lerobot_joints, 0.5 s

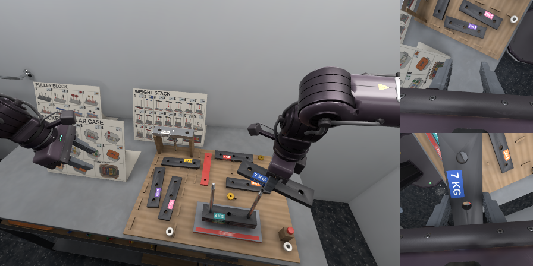R joints 133 56 -124 129 -77 19 -76, 379 -226 330, 0 1 -100, 82 -57 0, 50. L joints 127 76 -118 113 -73 18 47, 469 293 358, 21 -32 -92, -97 -15 -17, 45. Torso joints 837. Base. Camera 138 -7 761, 71 -5 -70, -7 -100 0
{"right_j1.pos": 132.6, "right_j2.pos": 55.7, "right_j3.pos": -124.1, "right_j4.pos": 129.1, "right_j5.pos": -77.2, "right_j6.pos": 18.9, "right_j7.pos": -76.4, "right_grip.pos": 45, "left_j1.pos": 127.2, "left_j2.pos": 76.3, "left_j3.pos": -117.7, "left_j4.pos": 113.2, "left_j5.pos": -72.6, "left_j6.pos": 18.4, "left_j7.pos": 46.9, "left_grip.pos": 40, "t1.pos": 836.5, "forward.pos": 0.0, "left.pos": 0.0, "turn_left.pos": 0.0}

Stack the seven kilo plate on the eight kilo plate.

{"right_j1.pos": 128.5, "right_j2.pos": 37.5, "right_j3.pos": -118.8, "right_j4.pos": 126.7, "right_j5.pos": -68.6, "right_j6.pos": 21.6, "right_j7.pos": -81.2, "right_grip.pos": 36, "left_j1.pos": 127.3, "left_j2.pos": 76.4, "left_j3.pos": -117.6, "left_j4.pos": 113.5, "left_j5.pos": -72.7, "left_j6.pos": 18.4, "left_j7.pos": 47.1, "left_grip.pos": 40, "t1.pos": 836.3, "forward.pos": 0.0, "left.pos": 0.1, "turn_left.pos": 0.0}
